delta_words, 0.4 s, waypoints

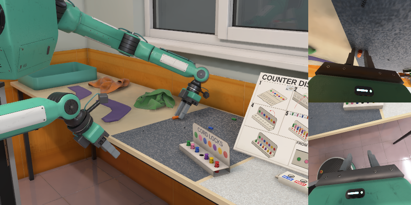R -139 438 967, 50 78 37, 59 0 -81, 49. L 104 536 1553, -50 84 -23, 41 0 -91, 28. Camera 552, -1 29 96, 100 2 0

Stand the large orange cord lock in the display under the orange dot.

L right 1 up 7 away 1 close 18
